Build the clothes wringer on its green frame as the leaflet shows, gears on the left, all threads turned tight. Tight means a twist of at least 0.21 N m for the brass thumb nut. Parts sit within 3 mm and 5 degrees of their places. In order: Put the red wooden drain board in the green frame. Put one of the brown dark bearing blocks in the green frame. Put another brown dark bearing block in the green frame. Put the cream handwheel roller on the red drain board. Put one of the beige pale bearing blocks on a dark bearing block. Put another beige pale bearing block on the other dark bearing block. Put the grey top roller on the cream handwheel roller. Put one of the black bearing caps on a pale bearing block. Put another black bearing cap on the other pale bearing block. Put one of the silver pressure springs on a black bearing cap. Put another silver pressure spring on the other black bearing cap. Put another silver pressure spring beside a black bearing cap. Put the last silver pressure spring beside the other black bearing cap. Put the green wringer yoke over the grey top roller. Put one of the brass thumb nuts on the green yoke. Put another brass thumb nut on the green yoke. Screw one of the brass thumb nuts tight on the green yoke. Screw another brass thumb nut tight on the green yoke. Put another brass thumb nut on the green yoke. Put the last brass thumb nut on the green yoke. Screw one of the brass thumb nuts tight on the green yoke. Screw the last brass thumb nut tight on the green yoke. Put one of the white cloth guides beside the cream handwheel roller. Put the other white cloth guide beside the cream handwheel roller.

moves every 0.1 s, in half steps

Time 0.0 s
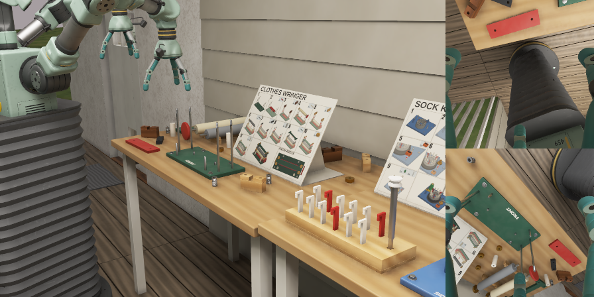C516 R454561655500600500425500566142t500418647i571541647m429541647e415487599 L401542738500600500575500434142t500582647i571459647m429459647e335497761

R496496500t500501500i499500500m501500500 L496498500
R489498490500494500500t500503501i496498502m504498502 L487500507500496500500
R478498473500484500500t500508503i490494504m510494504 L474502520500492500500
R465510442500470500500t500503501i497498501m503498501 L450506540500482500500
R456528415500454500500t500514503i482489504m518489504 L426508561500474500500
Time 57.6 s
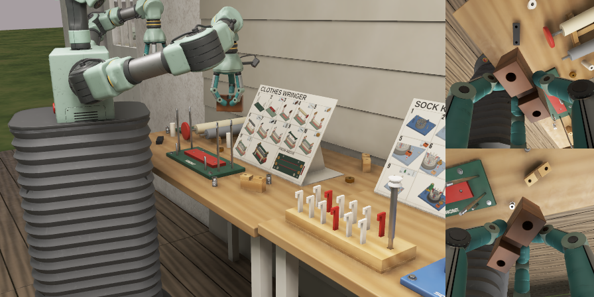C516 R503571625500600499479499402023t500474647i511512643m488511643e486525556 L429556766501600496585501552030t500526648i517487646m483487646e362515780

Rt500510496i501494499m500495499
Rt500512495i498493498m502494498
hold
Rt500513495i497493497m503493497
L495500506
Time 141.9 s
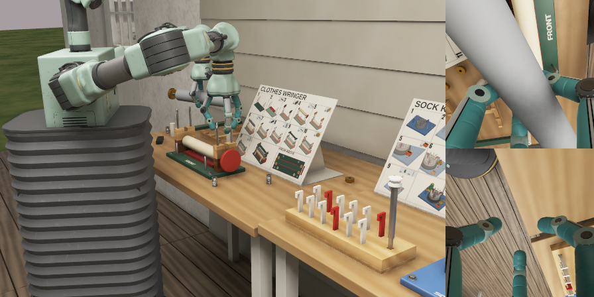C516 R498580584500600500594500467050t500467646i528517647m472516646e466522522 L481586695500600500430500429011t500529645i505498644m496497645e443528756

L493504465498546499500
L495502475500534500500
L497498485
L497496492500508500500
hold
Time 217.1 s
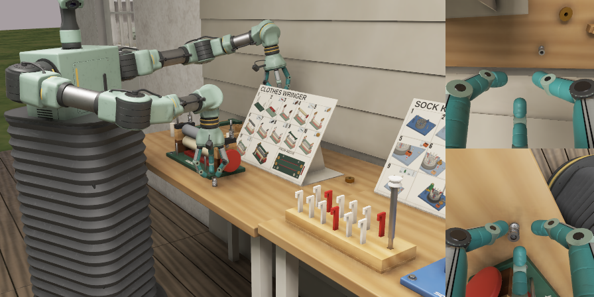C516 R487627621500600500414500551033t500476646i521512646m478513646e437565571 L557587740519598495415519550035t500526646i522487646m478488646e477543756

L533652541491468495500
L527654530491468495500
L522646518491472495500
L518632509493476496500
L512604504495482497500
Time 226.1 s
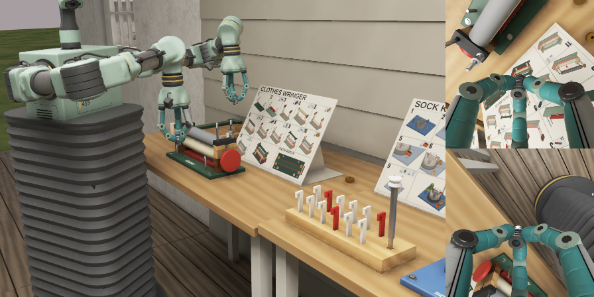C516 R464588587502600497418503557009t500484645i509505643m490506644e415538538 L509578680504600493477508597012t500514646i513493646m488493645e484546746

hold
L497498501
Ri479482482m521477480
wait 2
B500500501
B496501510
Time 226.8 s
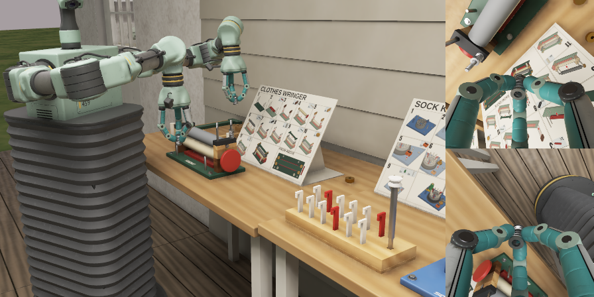C516 R465588587502600497418503557009t500484645i509505643m490506644e415538538 L509578681504600493476508597012t500514646i513493646m488493645e484546746

Ri480482483m520476480 B490503527
B482504546
B477505560
B475505566
Ri481483484m520477481 B476505564
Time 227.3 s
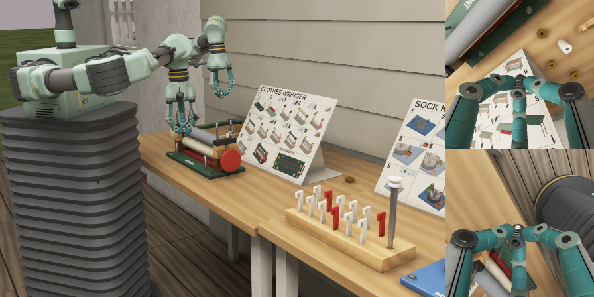C516 R467588612503600498409503542009t500484645i509505643m489505644e426538552 L495578712506600493460508591012t500514646i513493646m488493645e462546769

B480504554
R502502492500500500500 B486503538
Ri482482484 B493502519
L503498495502500501500 B497504515
Ri483483485m519477481 B496509526
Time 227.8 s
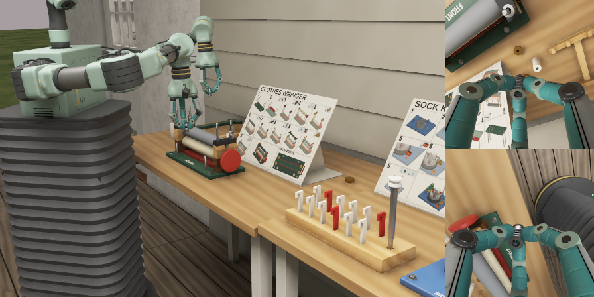C516 R468589625503600498405503532010t500484645i509505643m489505644e434538564 L485578727506600495450508586012t500514646i513493646m488493645e444546783

L498498504 B492514545
B488518559
R490492511 B486521565
B487520564
B489517554
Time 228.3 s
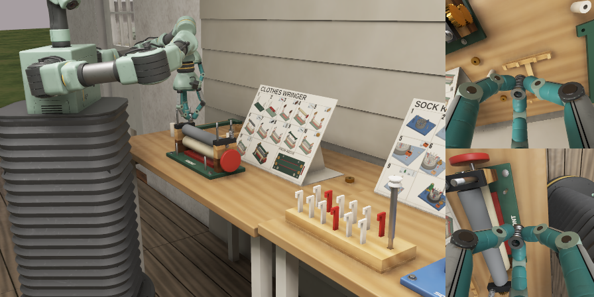C516 R469588657503600498401504514010t500484645i509505643m489505644e448538590 L467578760507600495435508576012t500514646i513493646m488493645e416546807

Rt500530479i484482485 B493511538
B497506517
hold
hold
hold
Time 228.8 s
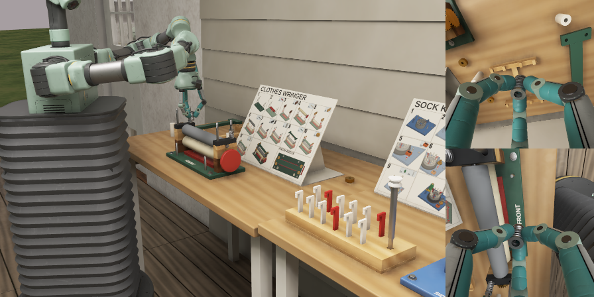C516 R470589666503600499400503508010t500484645i509505643m489505644e452538599 L461578769507600497430507571012t500514646i513493646m488493645e406546813

Ri485482486 Lt501490495i484508490m513504493
hold
hold
hold
Lt501490495i483508490m514506493
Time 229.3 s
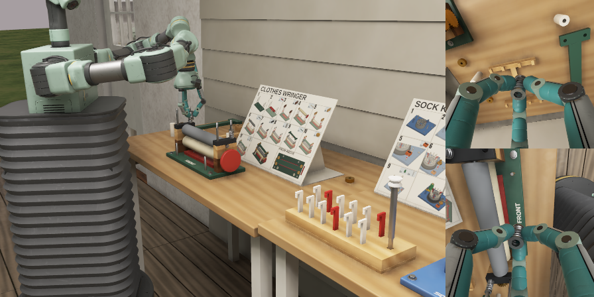C516 R469589667503600498400504507010t500484645i509505644m489505644e452538600 L460579770507600496430508571012t500514646i512493646m488493645e406546813

Lt501489495
Ri486482487m518477482 Lt501489495
Lt501490495i484508491
Lt501491495i485508491
R505492494500502500500 L497498487500504500500t501491495i485508492m513505493
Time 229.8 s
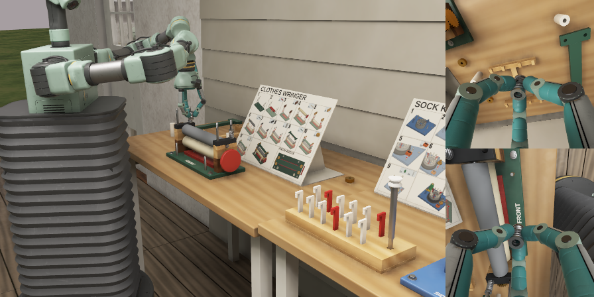C516 R469589667503600498400503507010t500484645i509505644m489505644e452538599 L461578770507600496430508571012t500513646i512493646m488493646e406546813

R519484485501504498500 L496498469500510500500t501492496i486508492
R542474470499508497500 L492498437499522502500t501492496
R569468457500514496500 L487496406498536504500t501491496i484508491
R589468444498518495500 L482496376497552505500t501491496
R597478437498522495500 L479494357495568506500
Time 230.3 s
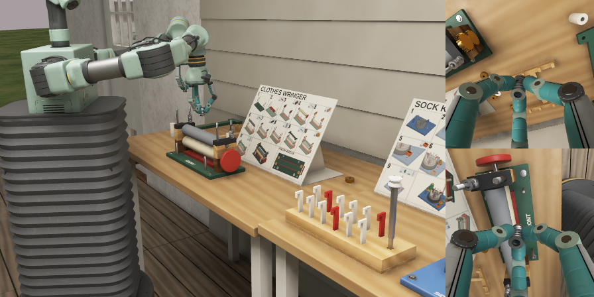C516 R482584660505600498401506516010t500484645i509505644m489505644e451534597 L459579754504600494448507585012t500513646i512493646m488493645e413546809

R586492438498518495500 L478500345495574506500t501491496i485508492
R563506447498514495500t500530478i487481487 L481510340494572504500t501492496i486507492m512504494
R539510464498508495500 L484520346494558504500
R517508480 L488524357493544501500t501493496i487507492m511504494
R505502491 L491522381495530502500t501493496i487507493m511504495
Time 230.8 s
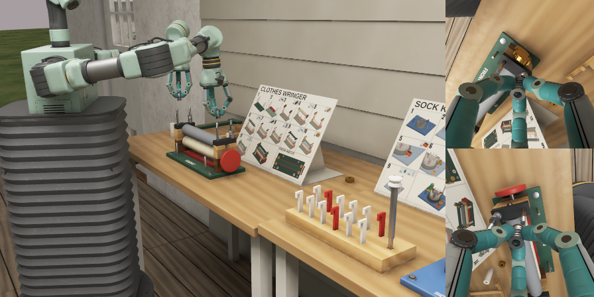C516 R493585651507600496403508523010t500484645i510505644m489505644e450533595 L455582722497599490489510599012t500514646i512493646m488493645e433548792

Rt500532476i485480485m520478480 L493518409496520500500t501493496
L496512442497512501500t501491496i484508491m513505494
Ri484480484m521477479 L498504470t501490495i482509489m514506492
Lt501490495m515506492
Lt501490495i483509490
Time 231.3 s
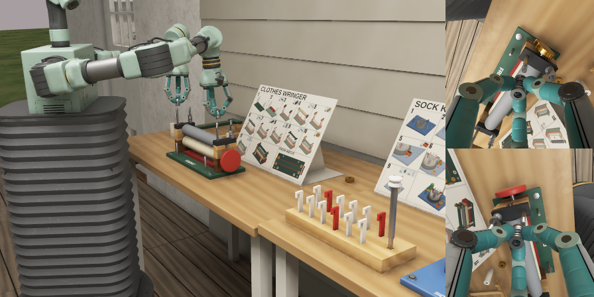C516 R493585651508600496403509523010t500484645i510505644m489505644e450533595 L455584712496599489496511599012t500513646i512493646m488493645e440550782

Lt501490495m514505492
hold
Rt499533475i484479484 Lt501491495i484508490
Lt501490495i483509490
L497498501t501490495i482509489m515506492
R497498501 Lt501489494i481510488
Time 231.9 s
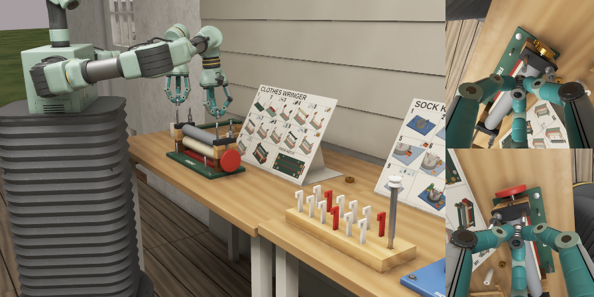C516 R493585651508600496403509523010t500484645i510505644m489505644e450533595 L455584712496599489496511599012t500513645i512493646m488493645e440551782

Lt501489494m516506491
L497498501t501489494
Lt501489494
R496496500 Lt501489494m516507491
Lt501489494
Lt501489494
R496500495502500501500 L495502502499500497500t501489494
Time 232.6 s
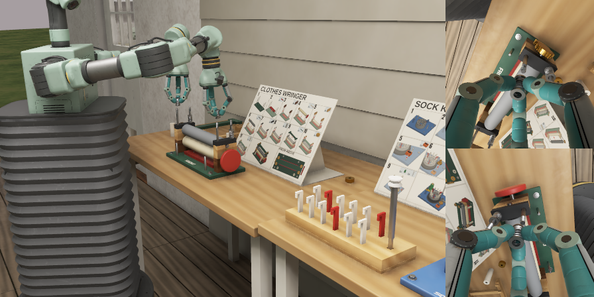C516 R493585651508600496403509523010t500484645i510505644m489505644e450533595 L455584713496599489496511599012t500513645i512493646m488493645e440551782

R495504493 L494504504498500495500t501489495
R493506492504500502500 L490508506496500494500t501489495
R491506491 L490508506496500494500t501489494
R493506492t499533475i485479485 L489508508t501489495i482509489
R494506495 L493506505497502496500t501490495m515506492
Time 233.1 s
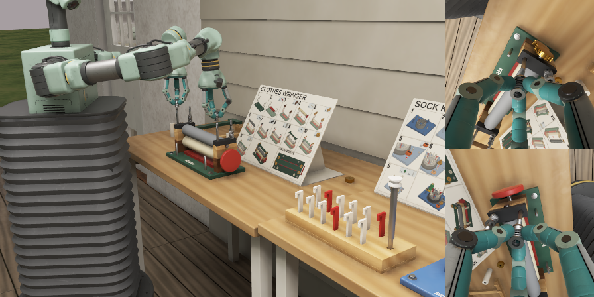C516 R492586650507600497403507524010t500484645i510505644m489505644e449535593 L454586714500599487497513599012t500513645i512493646m488493645e438553785

R496506498 L495506502t501490495
R496508498 L498508499t501490495i483509490m514506493
R496510498 L498510499500500500500t501491495m514505493
R496512498 L498512499t501491495i484508490
R498508499 Lt501491496i484508491m513505493
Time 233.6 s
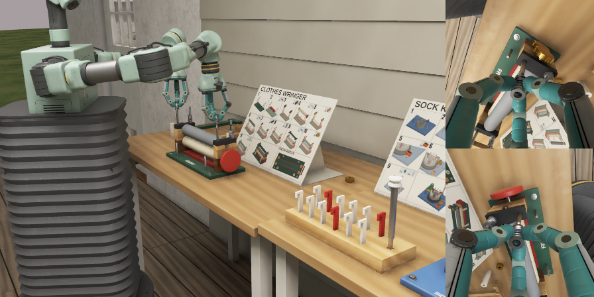C516 R491589649507600497403507524010t500484644i510505644m489505644e449536592 L454589714500599486498514599012t500513645i512493646m488492645e437555786

Rt499533475i486478485m521478480 Lt501491495i482509489m514506492
Lt501490495
Lt501490495
Lt501490495m515506492
L498498499t501490495
R498502499 L498504499t501490495
R496516498 L498516499t501490495
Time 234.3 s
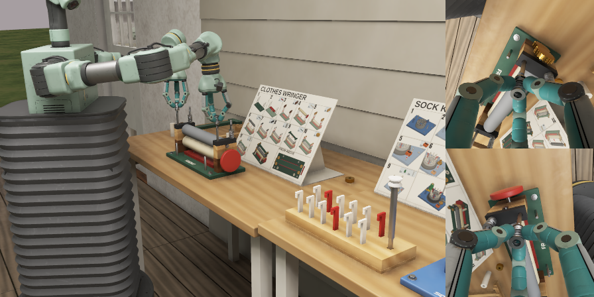C516 R492589649507600497403507524010t500484644i510504644m489505644e449537592 L454589714500599486497514599012t500513645i512493646m488493645e437555786

R496534498501502503500 L497534501t501490495
R496552500 L497550501t501490495
R497558501 L497558501t501490495m515505492
R497550501500500500500 L498550499t501490495
R498538499 L496538498t501490495
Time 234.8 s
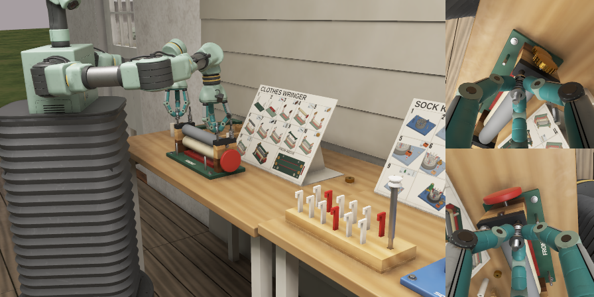C516 R492599650505600498403506524010t500484644i511504644m489505644e450543592 L454599714500599486497514599012t500513645i512493646m488493645e436562787

R496526498 L496526498t501490495
R496520498t499523486i488488491m516487489 L496520498t501494497i488506494m510504496
Rt500506497i497496498m504496498 Lt500499499i497502499m502501499
Rt500499500i501500500m499500500 Lt500501500i501500500m499500500
Rt500498500i502501500m498500500 Lt500502500i502499500m498499500
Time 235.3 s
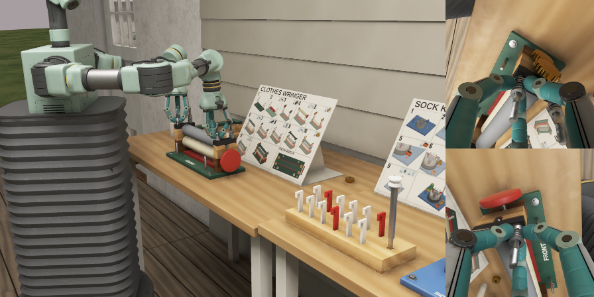C516 R491603649506600498403506524013t500482645i511505645m489506645e450546591 L454603714500599486497514599014t500515646i513492646m487492646e435565787

Rt500498500i503501500m497501500 Lt500503500i503498500m497498500
Rt500498500i503501500m497501500 Lt500506500i504497500m496497500
Rm497501500 Lt500507500i506497500m495497500
Rt500498500i504502500m497502500 L498498499
Ri505504501m496503501 Lt500503501m497498501
